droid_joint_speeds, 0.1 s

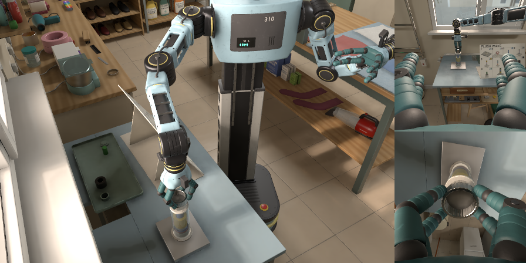R joints 78 31 -85 42 -96 82 69, 616 -324 208, 0 -1 -100, -53 85 0, 36, tips 19 -26 131, 19 26 131, -19 26 131, -19 -26 131. L joints -11 20 50 130 -60 96 -138, 331 273 450, 40 -92 -7, -92 -40 -2, 112, tips 19 66 131, 19 -66 131, -19 -66 131, -19 66 131. Torso joints 815. Base. Camera 1267 -291 1015, -76 4 -65, 8 100 -3

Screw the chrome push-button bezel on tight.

[-0.02, 0.01, 0.04, 0.01, -0.03, 0.00, 2.09, 0.81, 0.000, 0.000, 0.000, 0.000, 0.000, 0.000, 0.000, 0.000, 0.000, 0.000, 0.000, 0.000, 0.00, 0.00, 0.00, 0.01, 0.00, 0.00, 0.00, 0.00, 0.000, 0.000, 0.000, 0.000, 0.000, 0.000, 0.000, 0.000, 0.000, 0.000, 0.000, 0.000, 0.000, 0.000, 0.000, 0.00]
